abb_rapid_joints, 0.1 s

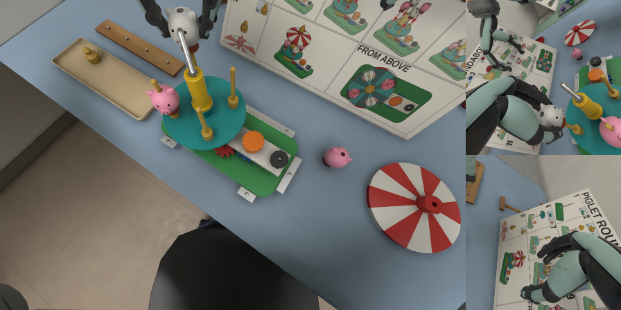R joints 127 79 -56 121 127 -107 91, 523 -140 180, 0 0 -100, 95 31 0, 47, tips 13 10 105, 20 69 106, 6 69 106. L joints 111 63 -40 112 141 -97 30, 487 56 157, -1 -1 -100, -14 99 -1, 28, tips 13 -17 105, 20 -57 106, 5 -57 106. Torso joints 37. Base. Head 1 46. Camera 297 1 289, 29 1 -96, 1 -100 -1
T_ROB_R: MoveAbsJ [126.9,79.1,-55.7,121.5,126.8,-107.1,91.3], vmax, fine, tool0;
T_ROB_R: g_MoveTo 46.6;
T_ROB_R: Set_thumb [13.1,9.6,104.7];
T_ROB_R: Set_index [20.4,68.5,105.5];
T_ROB_R: Set_middle [5.8,69.0,105.7];
T_ROB_L: MoveAbsJ [110.7,62.8,-40.2,112.4,140.6,-97.0,29.8], vmax, fine, tool0;
T_ROB_L: g_MoveTo 27.7;
T_ROB_L: Set_thumb [12.6,-16.6,104.6];
T_ROB_L: Set_index [20.1,-57.1,105.8];
T_ROB_L: Set_middle [5.3,-56.7,105.6];
Set_torso [37.3];
Set_base [0.0,0.0,0.0];
Set_head [1.0,46.0];

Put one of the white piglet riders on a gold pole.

T_ROB_R: MoveAbsJ [126.9,79.1,-55.7,121.4,126.8,-107.1,91.3], vmax, fine, tool0;
T_ROB_R: g_MoveTo 47.0;
T_ROB_R: Set_thumb [13.1,9.7,104.7];
T_ROB_R: Set_index [20.4,68.7,105.5];
T_ROB_R: Set_middle [5.8,69.1,105.6];
T_ROB_L: MoveAbsJ [108.9,62.9,-40.1,113.7,139.0,-95.9,29.3], vmax, fine, tool0;
T_ROB_L: g_MoveTo 13.1;
T_ROB_L: Set_thumb [13.4,-26.5,103.0];
T_ROB_L: Set_index [19.2,-51.5,104.7];
T_ROB_L: Set_middle [5.3,-51.3,103.8];
